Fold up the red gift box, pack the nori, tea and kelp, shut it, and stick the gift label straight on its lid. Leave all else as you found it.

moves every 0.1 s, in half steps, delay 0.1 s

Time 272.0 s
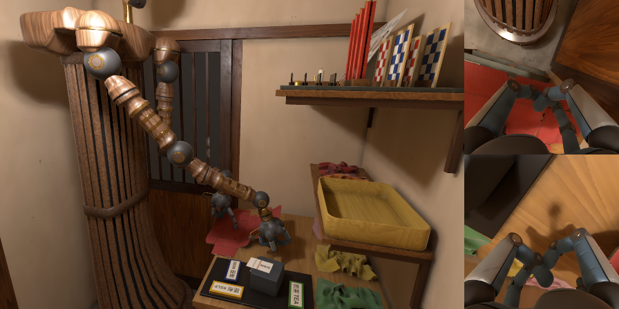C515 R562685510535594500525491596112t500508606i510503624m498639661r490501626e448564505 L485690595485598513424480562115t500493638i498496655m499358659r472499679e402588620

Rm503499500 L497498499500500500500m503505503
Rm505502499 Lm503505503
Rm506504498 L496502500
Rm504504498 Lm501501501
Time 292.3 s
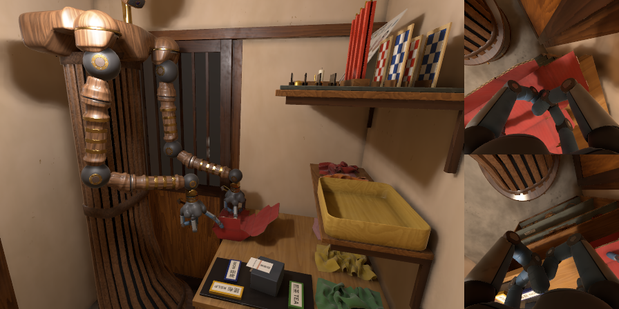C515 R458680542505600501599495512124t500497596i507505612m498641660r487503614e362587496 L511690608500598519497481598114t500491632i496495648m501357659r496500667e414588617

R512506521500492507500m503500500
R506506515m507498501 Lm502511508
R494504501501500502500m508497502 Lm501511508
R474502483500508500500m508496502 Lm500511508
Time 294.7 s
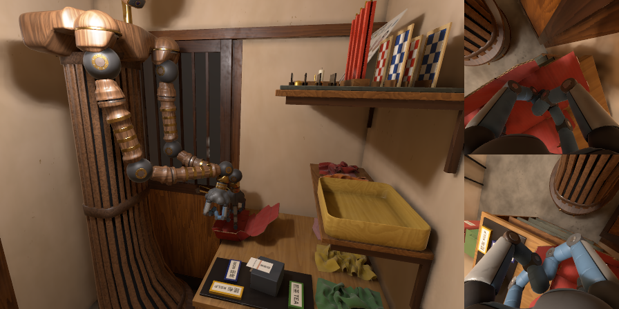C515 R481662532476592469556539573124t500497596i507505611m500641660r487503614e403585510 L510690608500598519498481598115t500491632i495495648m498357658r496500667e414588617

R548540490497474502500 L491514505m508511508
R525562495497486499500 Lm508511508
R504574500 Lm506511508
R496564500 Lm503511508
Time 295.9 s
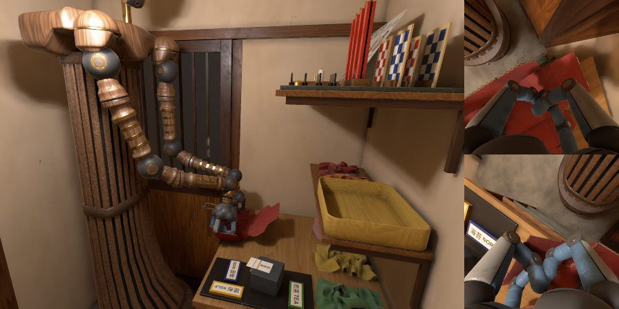C515 R490683531483593467544537582122t500497596i507505611m500639661r487503614e414582513 L510690608500598519498481598115t500492632i495495648m498357658r496500667e414588617

Rm498502499 L491496505m508511508
Rm498504498 L491474505m508511508
L492444502m507511508
Rm497504497 L490426506510496501500m501506503
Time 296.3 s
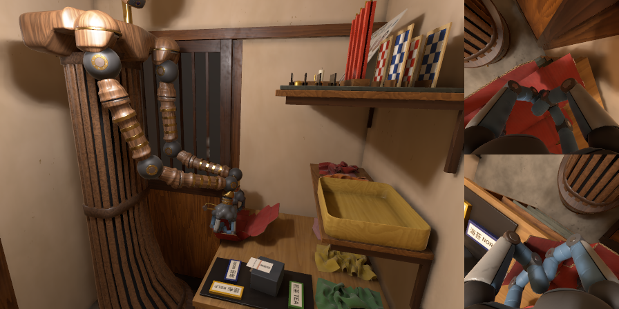C515 R490683530483593468544537582123t500497596i507505611m500639661r487503614e413582513 L510688609500598522497478597109t500491632i495495648m504362663r496500667e414588617

L481434518504484500500m495497497
Rm497501499 L469454535502472499500m494493495
Rm498500500 L464474540500466500500m496493495
Rm499500500 L461486540498464501500
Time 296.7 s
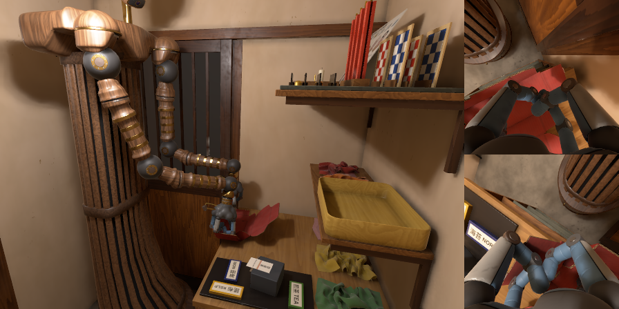C515 R490683530483593467544537582124t500497596i507505611m499640660r487503614e413582513 L506674613498597525486475596105t500490632i495495648m502364663r496500667e408588620

L462488534496462500500m499498498
Rm501501500 L461488532496462500500
Rm501501499 L462488530497464499500
Rm501502499 L467490527497464499500m500498499
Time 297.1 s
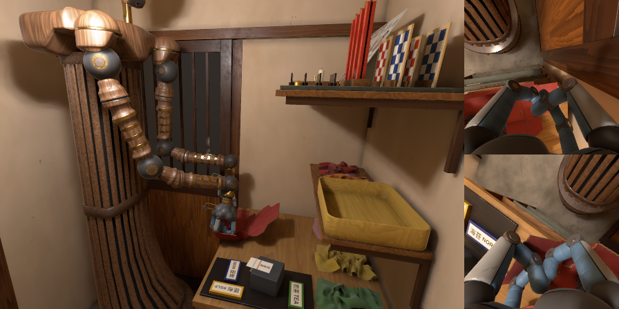C515 R490683530483593467544537582123t500496596i506505610m500639661r487503613e413582513 L497671621491598520457478588107t500489633i495496647m500362662r496500667e402587622

Rm501501499 L473494525497462502500
Rm500501499 L482498525496462505500
Rm500501499 L491502524496464509500
Rm499502499 L495504524497466511500
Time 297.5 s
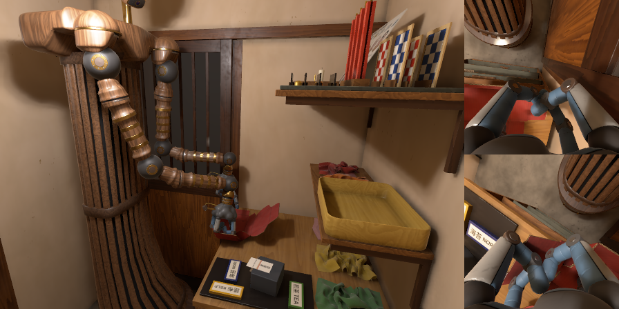C515 R490683530483593467544537582123t500497596i506505610m501639661r486503613e414582513 L491670627484598513434480573109t500489633i495496647m500360660r496500667e399587622

Rm498503498 L500502519496466509500
Rm498504498 L504504519496464509500
Rm497504497 L515504514497464511500
L531510505501470513500
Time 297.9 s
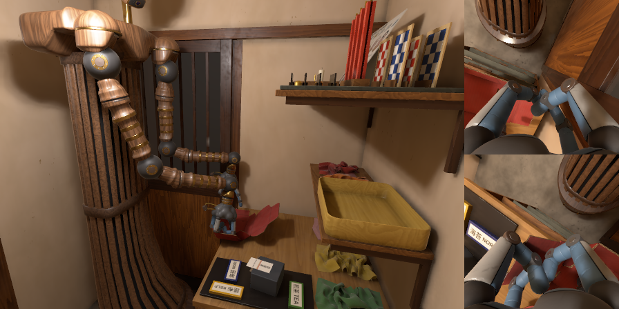C515 R490683530483593467544537582124t500496596i506505610m500640661r486503613e413582513 L492671631474597505419476553109t500489633i495496647m500360660r496500667e406588620

Rm498501499 L558518491505480513500
Rm499499500 L578524482508488514500
Rm500499501 L583524479508494514500
Rm501499501 L578520479506496510500
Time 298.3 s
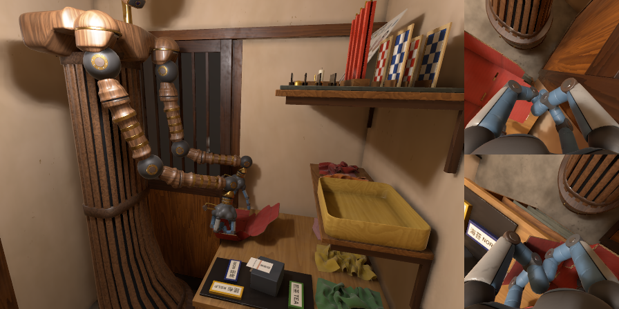C515 R490683531483593467544537582124t500496596i506505610m499640660r486503613e414582513 L505676629463593504415465540109t500489633i495496647m500360660r496500667e426587617

L568514481
L553512480499500498500
L531510474493500500500
Rm499500500 L513510467487500501500
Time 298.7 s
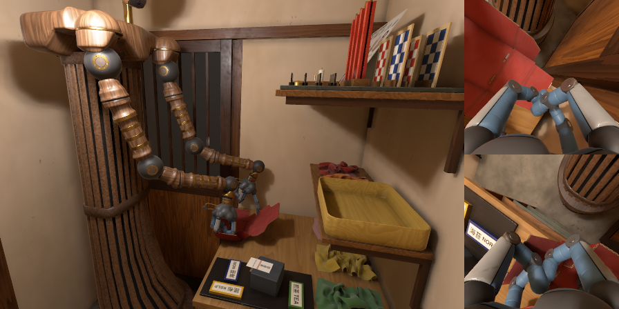C515 R490683530483593467544537582124t500496596i506505609m500640660r486503613e413582513 L519680624459591504416461539109t500489633i495496647m500360660r496500667e447582615

Rm499499500 L496510463482500501500
Rm499499501 L484506470484502500500
L470498488491502501500
Rm498500500 L458490504496504500500
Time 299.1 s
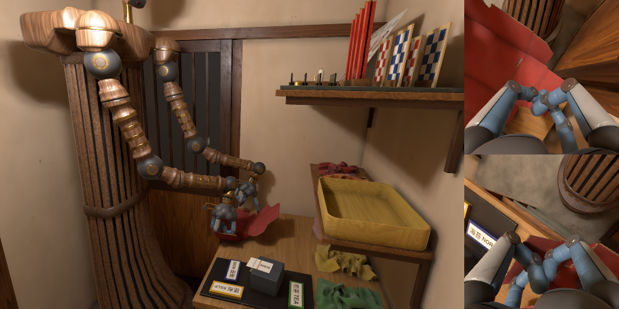C515 R490683531483593467544537582124t500496596i506505609m500640661r486503613e413582513 L518681618458591495417464543109t500489633i495496647m500360660r496500667e450581614

Rm498500500 L455484518496508498500
L454478520498512497500m500501501
L454476509499516498500m500503502
Rm499500500 L458478492499518498500m500504502
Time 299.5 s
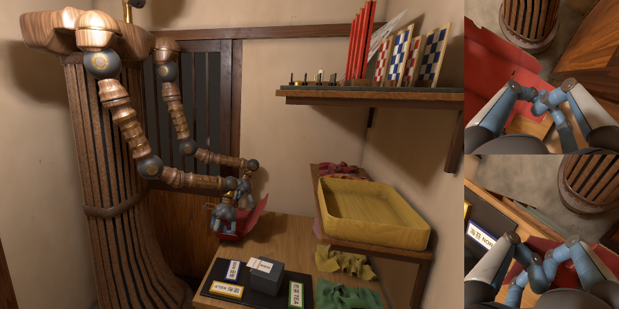C515 R490683531483593467544537582125t500496595i505505609m499640660r486503612e413582513 L508678621460592495420467549112t500490630i494495646m499359660r497500666e438585616

Rm500501500 L469484475501520497500m502504502r510500491
L480492463501520497500m503502501r510500491
Rm501500500 L495504456498522497500m504498499
Rm501499500 L507514456498522497500m506496498
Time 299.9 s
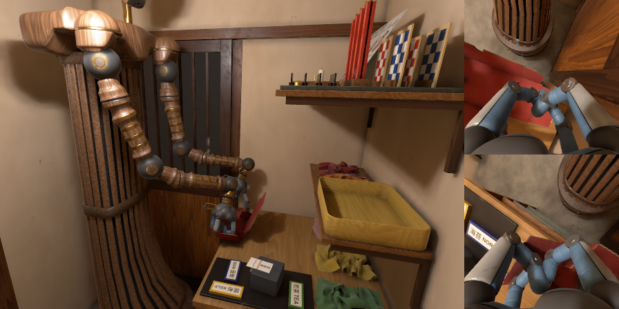C515 R490683530483593467544537582125t500496595i505505609m500641660r486503612e413582513 L503675616462593501426469560107t500491630i494495646m499364662r498500665e428587616

Rm501497501 L518522464498520497500
Rm501497502 L514516485m502495497
Rm500497501 L492490514500494500500m498496497r510500491
Rm499499501 L476472542502480503500m494498498
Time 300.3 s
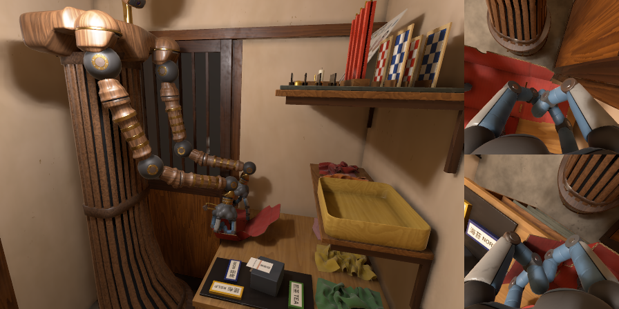C515 R491683531483593467544537582124t500496595i505505609m501639661r486503612e414582513 L506678610464593504432471568113t500491629i494495645m504359660r498500665e431586614

Rm497500500 L480480561500474504500m492502501
Rm497502499 L476496565502474503500m495503502
Rm497502499 L447502560508480498500m500501501
Rm498502499 L415506553511486491500m503500500
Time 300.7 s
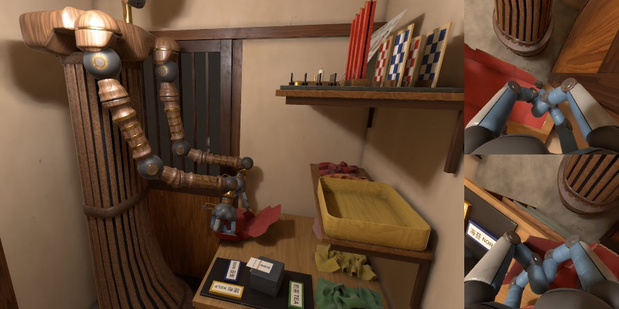C515 R490683531483593467544537582125t500496595i505505609m500640660r486503612e413582513 L500675623462592498422469554111t500491629i494495645m497360660r498500665e427587617

L401510549510488489500m503500500
Rm499501499 L403514548508492490500
L409520547507496491500r510500491
Rm501498501 L415524541505498492500
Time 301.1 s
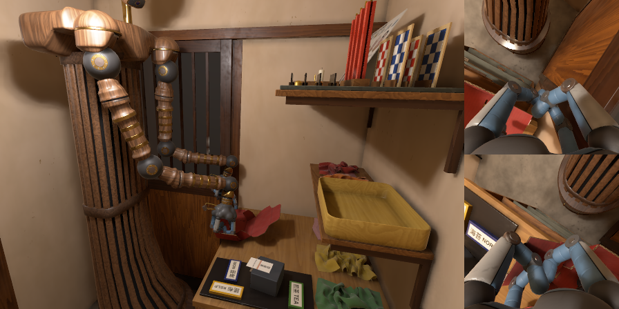C515 R490683530482593467544537582126t500496595i505505609m499642660r486503612e413582513 L482677633468595502416471546112t500491628i494494644m500360661r499500664e404588620

Rm502497502 L423522532504498495500
Rm502497502 L432518522
Rm502498501 L437514512
L449512496497500499500
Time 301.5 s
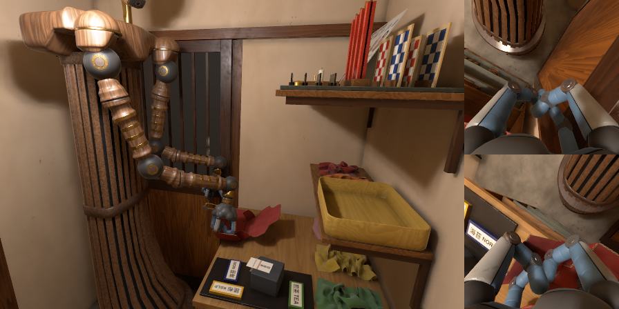C515 R491683531483593467544537582124t500496595i505505609m501640661r486503612e414582513 L464683641472596504414473544111t500491629i494494644m500360661r499500664e387585622

Rm500499500 L467508473496500500500
Rm499500500 L485506460494502501500
Rm498501499 L494504462r510500491
Rm497502499 L495504473497500502500
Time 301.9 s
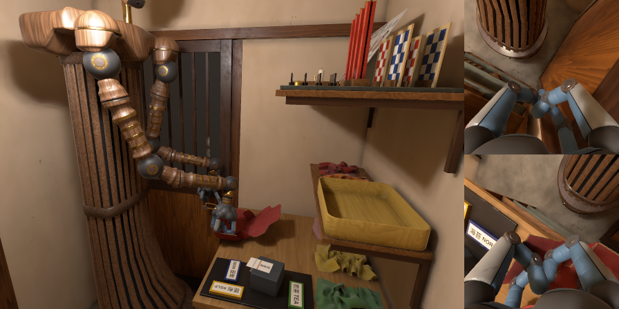C515 R491683531483593467545537582124t500496595i505505609m501639661r486503612e414582513 L458685635472596501415475545111t500491628i494494643m500360661r500500663e380584623

Rm497503498 L496502486
Rm497503498
hold
hold
Rm499500500
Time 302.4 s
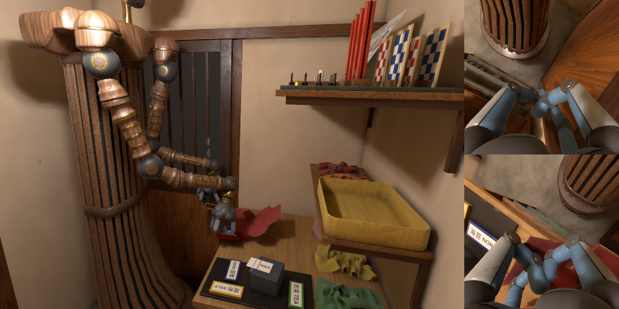C515 R490683530483593467544537582126t500496595i505505609m499641660r486503612e414582513 L458685633471596500415474546111t500490628i494494644m500360661r500500663e380584622

Rm500499500
Rm501498501 L501498497r510500491
Rm502498501
L499500498
hold
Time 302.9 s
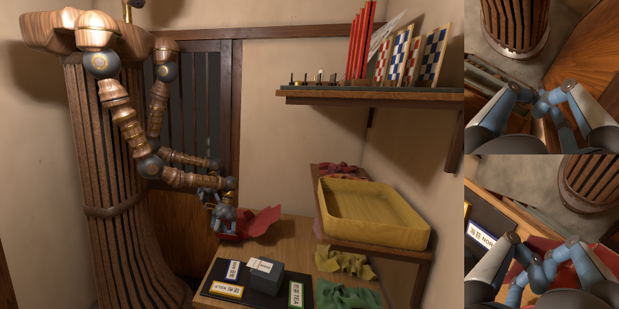C515 R491683531483593467544537582124t500496595i505505609m500640661r486503612e414582513 L458685632471596500415474546111t500491627i493494643m500360661r500500663e380584622

Rm501501500
Rm500501499 L499498498
Rm499502499 L506496494498500497500
Rm498501500 L514492489497500495500
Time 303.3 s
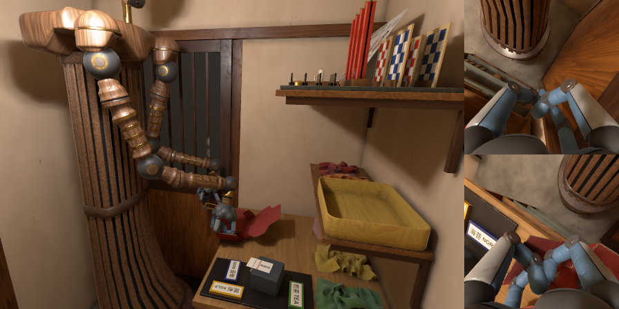C515 R490683531483593467545537582125t500496595i505505609m501641660r486503612e414582513 L458685632471596500415474546111t500490627i493494643m500360661r500500663e380584622

Rm497500500 L530486496498504497500r510500491
L547482505498510497500
Rm498497501 L559478505498518497500
Rm498496502 L562476498500526496500
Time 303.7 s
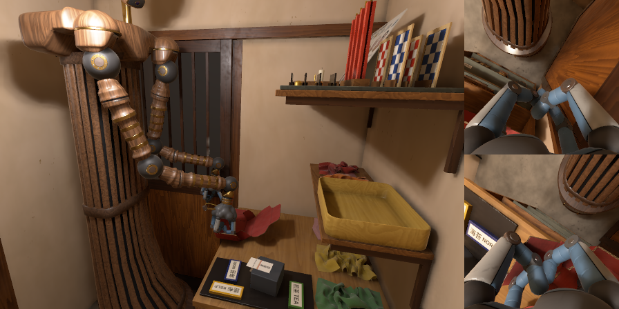C515 R490683530483593467544537582126t500495595i505505608m499641660r486503611e414582513 L465682632474597499416478549111t500491626i493494642m500360661r501501662e384585622

Rm499496502 L556478485500530496500
Rm499498501 L543484474499534494500m501499499
Rm499500500 L528492465499536494500m502497498
Rm500502499 L515502463499536494500m504496497r510499491
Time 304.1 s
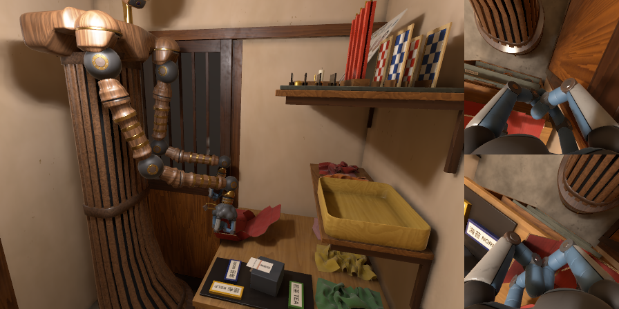C515 R491683531483593468544537582131t500487593i503502586m500638661r485500588e414582513 L478678629478597504430481569108t500491626i493494642m499363663r502501662e392586623

Rm501503498 L503510470499534494500m504495496r510499491
Rm501503498 L493516481500532496500m504496497r510499491
L493508492499516498500
L498496501500496500500m501498499
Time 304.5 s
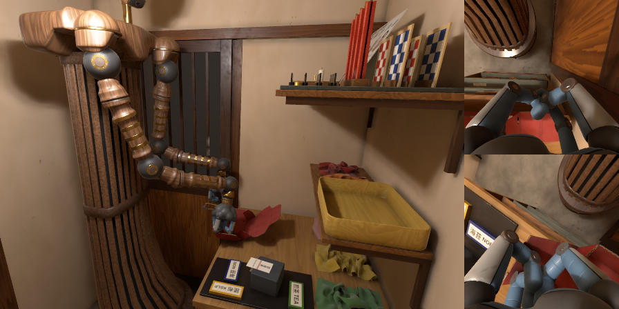C515 R490683530483593467544537582135t500487594i503502581m500641660r485499583e414582513 L479681624482598508448483584112t500491625i493494641m502359660r503501661e391586624

Rm500501500 L502486515501478502500m498500500
Rm500499500 L500484528500468504500m495502501
Rm499498501 L488494535501464502500m494504502
Rm499497502 L476506538501464497500m498502501
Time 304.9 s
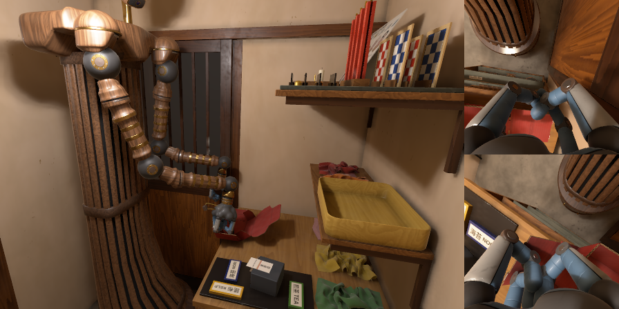C515 R490683530483593467544537582135t500487595i503502581m501641660r485499583e414582513 L479678628479598505434482573111t500491625i493494640m499360660r503501661e392586623

Rm498497502 L466516529501466490500m501499500r510499491
L464522517501468483500m503498499r510499490
Rm498498501 L466526509502470480500
L468528505501470478500
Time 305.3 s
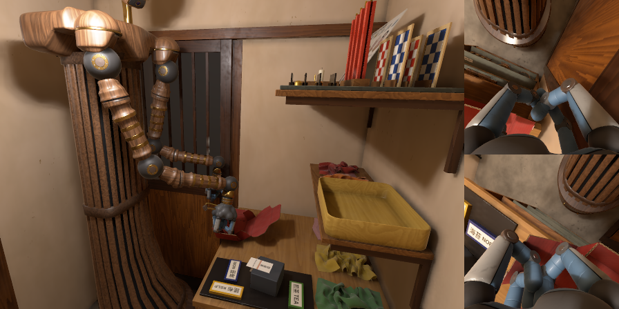C515 R490683531483593467544537582134t500487595i503502581m500640661r485499583e414582513 L472682633487599501416488553111t500491624i492494639m500360661r505501659e383584623

L468540505500472477500
Rm500499501 L465556507496474474500
Rm500499500 L464568505492476470500e442478504
Rm501500500 L464574505490478468500
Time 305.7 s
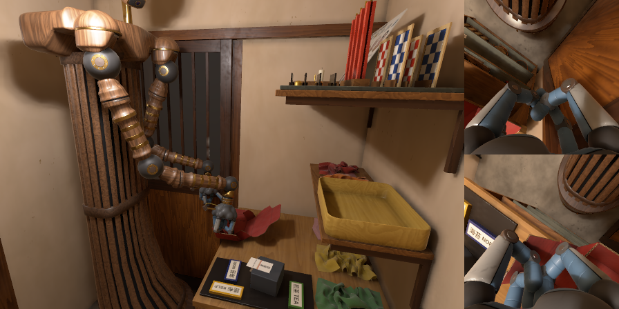C515 R491683531483593467544537582134t500487595i503502581m500640661r485499583e414582513 L466693635504600498406505534111t500491623i492493638m500360660r505502659e371580622

L480580505492482470500r509498490
Rm500501500 L500586500493486472500r509498490
Rm500501500 L520582495494488474500
L533574492497492479500
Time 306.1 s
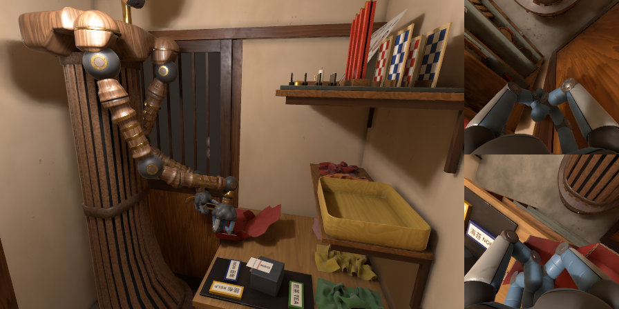C515 R490683531483593467545537581135t500487595i503502581m500641660r485499583e414582513 L465711635526596494406526521111t500491622i492493637m500360660r506502657e366579622

Rm500498501 L541548490499496487500
Rm500497501 L545518489
Rm500497502 L542496492
Rm499496502 L537484492500502500500
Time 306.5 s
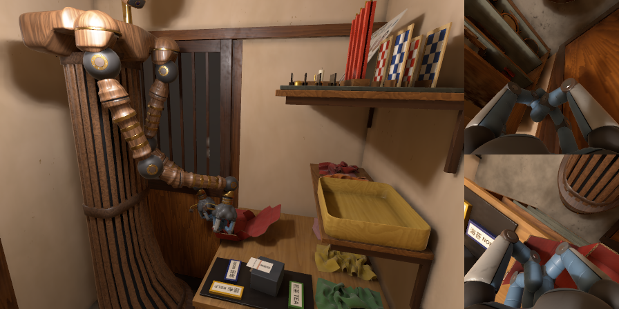C515 R491683531483593467544537582134t500487595i503502581m501640660r485499583e414582513 L474719633534594494408534517111t500491621i492493636m500360660r507502657e375582622

L521466497500504500500r509498490
Rm498498501 L507448500501508502500
L496436500501512506500
Rm498501500 L495428496502514508500m499500500
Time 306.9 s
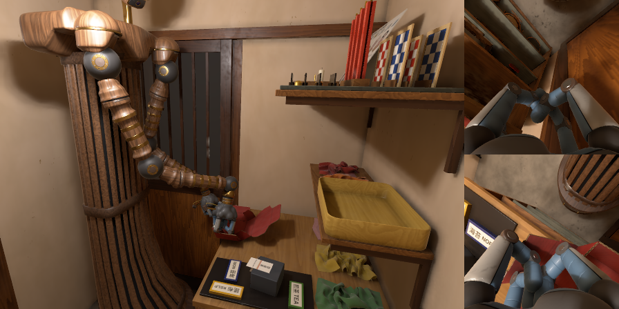C515 R491683531483593467544537582133t500487595i503502581m500639661r485499583e414582513 L478711633532595493408533521111t500491620i492493635m500360661r507502656e375582622

Rm498502499 L493424492503518512500m499500500
Rm499502499 L495420487505520516500
Rm501500500 L495422480507524519500m501500499
R495508499m501499501 L497426476508526521500m503499499
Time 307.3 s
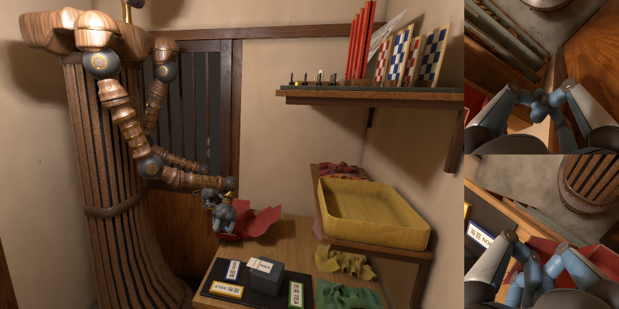C515 R490683530482593467544537582136t500487595i503502581m499642659r485499583e414582513 L476694631521597492409522535109t500491620i491493634m499362662r508502655e369580624

Rm502497502 L504430475510526520500m504498499r509498490
Rm502496502 L511436475510526517500m504496497
L514462473507522512500m502495497
Rm501496502 L512492470503518510500m500496497
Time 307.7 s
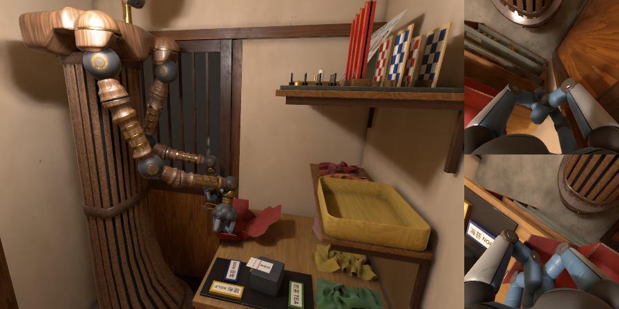C515 R491683531483593467545537582134t500487595i503502581m501640660r485499583e414582513 L477680626507600497415508552109t500491618i490493633m502362662r508502655e372580627

L508506467504514507500m498496497
Rm499498501 L501508471504510507500m497499499
Rm498500500 L499506479503506505500m497502501
Rm498501500 L497504488m499504502
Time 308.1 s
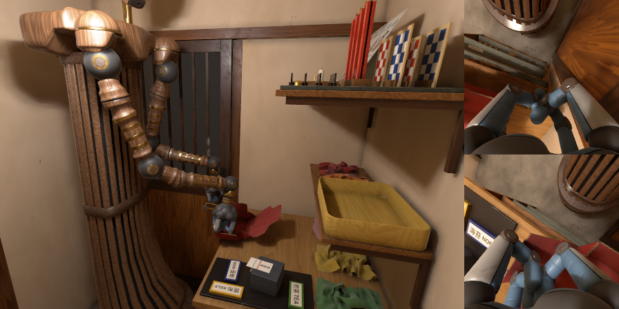C515 R491683531483593467545537582133t500487595i503502581m501639661r485499583e414582513 L478681620502600498420502559113t500491617i490493632m498358659r509502654e377582627

Rm498501499 L490504511500496500500m502504502r509498490
Rm498501499 L480502537499488498500m505504502
Rm499499500 L456496554500486500500m507503502
Rm499499501 L432490554501486502500m507501501r508497490
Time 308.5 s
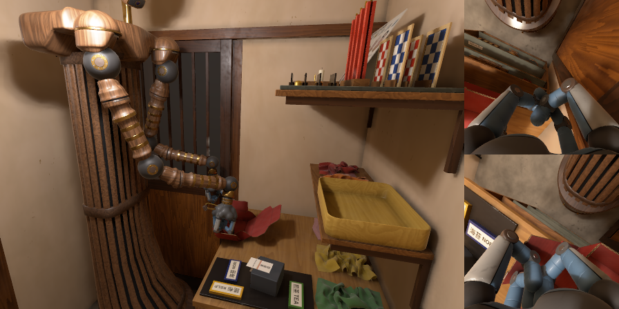C515 R491683531483593467544537582135t500487595i503502581m500641660r485499583e414582513 L476681624504600497417505555109t500492615i487493628m500362662r510503653e375581627

Rm500498501 L425472542504492502500m505497498r508497490e434472499
L428456524505500504500m499497498r508497490
Rm501498501 L467452503509512511500m495498499r508497490
L512456486515522517500r508498490
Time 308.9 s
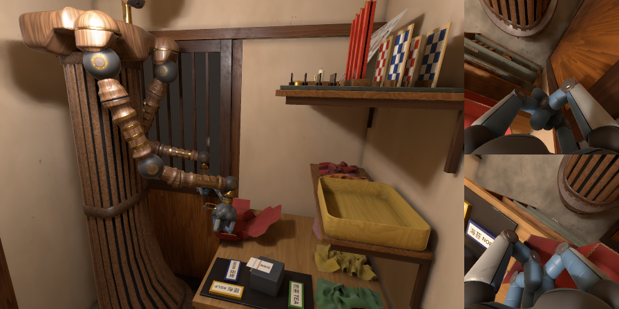C515 R491683531483593467544537582134t500487595i503502581m499640660r485499583e414582513 L462675632502600499414503551111t500492610i481494617m505361661r513502650e361576628

Rm502498501 L542458473517526520500r507499489
Rm502498501 L551460468518528522500m499500500r507500489
Rm502498501 L556462464518528522500r506500489
L561464461518526522500r505500490
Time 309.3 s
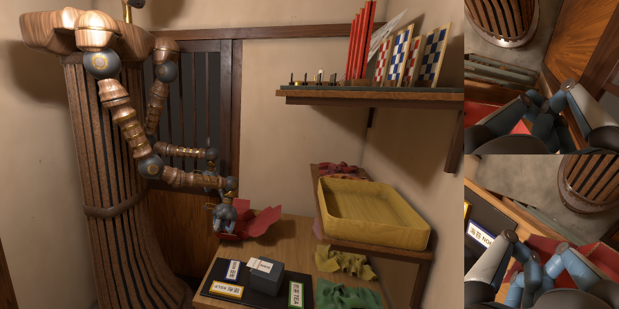C515 R491683531483593467545537582134t500487595i503502581m501640661r485499583e414582513 L469665628488599513428483567118t500498596i483497590m500360661r523500636e372580630

Rm499499501 L573476454519522521500
Rm498499500 L587490446521520520500
Rm498500500 L587510446522518517500
Rm498499500 L575528451517514513500
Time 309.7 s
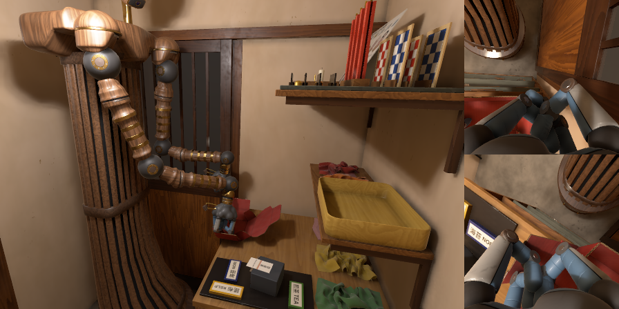C515 R491683531483593467545537581134t500487595i503502581m500640660r485499583e414582513 L486662618477593530444463574118t500497595i483497589m500360661r523500635e397587624

L544552469511508507500r504500491
Rm498500500 L514570489
L498570501
L497556502r504499491
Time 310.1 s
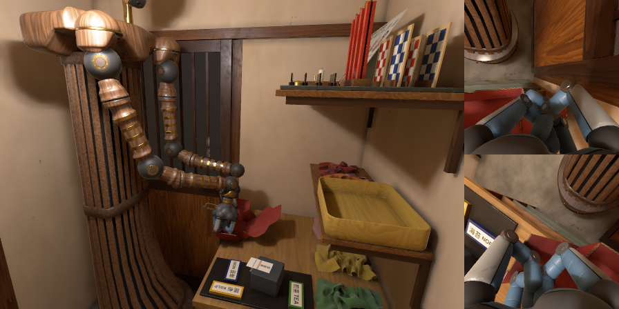C515 R491683531483593468544537582134t500487595i503502581m500640660r485499583e414582513 L494674613473589538450454573118t500498595i483497589m500360660r524501634e415588617

L497540499
Rm500499501 L499530498
Rm502498501 L496522500m499500500
Rm503497502 L494518501
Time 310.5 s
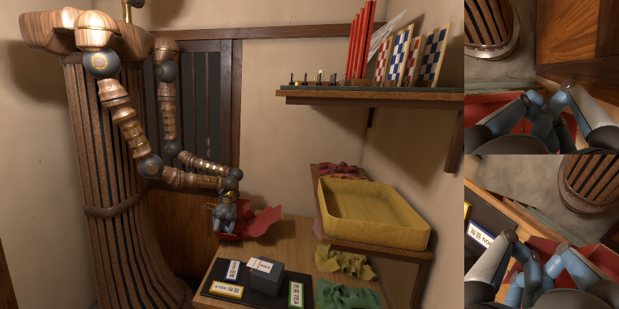C515 R490683531483593467544537582135t500487595i503502581m499641660r485499583e414582513 L494681613476590535449457574115t500497596i483497589m501362662r524500634e416588616

Rm504496502 Lm498497498
Rm504496502 Lm498496498
L497510499m498495497
R491498496m502497502 Lm498495496
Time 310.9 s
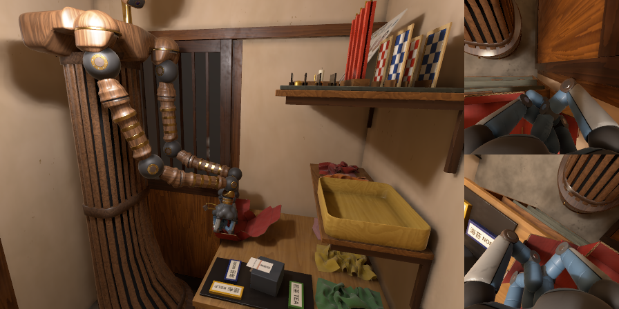C515 R491683531483593467545537581133t500487595i503502581m501640661r485499583e414582513 L494682613478592533448460576116t500498595i483497588m500362662r523500634e414588617

R490484499m500498501 Lm498495496
R495456503m498499500 Lm498496497
R499430505m497501499 Lm498497498
R495424496503498501500m498503498 Lm500502501
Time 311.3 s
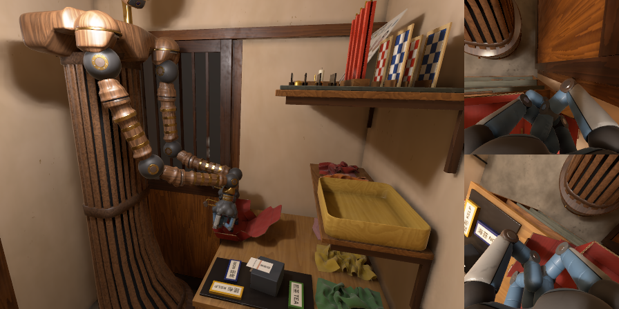C515 R490679531481592464544540580131t500487595i503502581m501637662r485499583e414582513 L494682613478592533448460576119t500497595i483497589m499358659r524500634e414588617

R491428485511498496500m500503498 Lm501504502
R486438473518496491500
R486446464522494489500 Lm502504502
R487460470518496491500 Lm502504502
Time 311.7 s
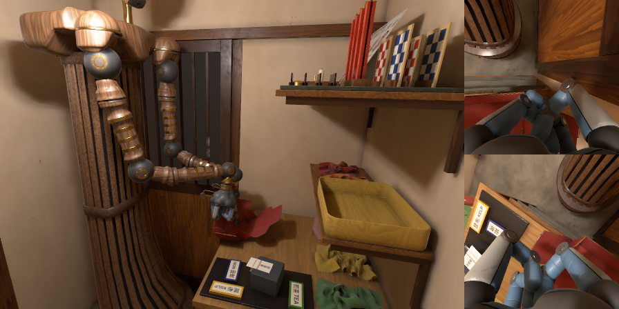C515 R489662528486595474543530585132t500487595i503502581m500638661r485499583e404585509 L495682612478592533448460576119t500498595i483497588m500359660r524500634e414588617

R490474480513498495500 L491508505m503504502
R497486490 Lm503504502
R498494497502500499500
Lm501503502
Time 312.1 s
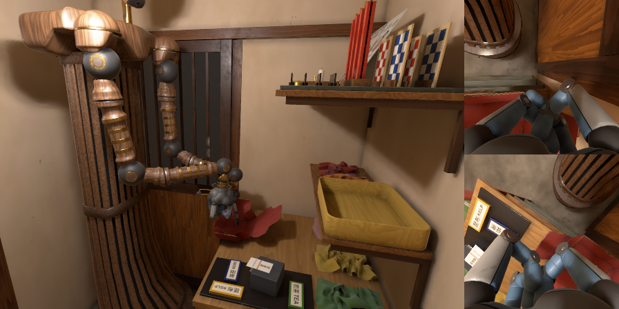C515 R488657525490598482542521588132t500487595i503502581m500638661r485499583e396587505 L495682612478592533448460575117t500497595i483497588m501360661r524500634e415588617

Lm499503501
Rt500510560i504500452m500501499r505503447 Lm498502501
Rt500518529i495499475m500502499r511501468 Lm497502501
Rt500512502i496498501r509501490 Lm497502501
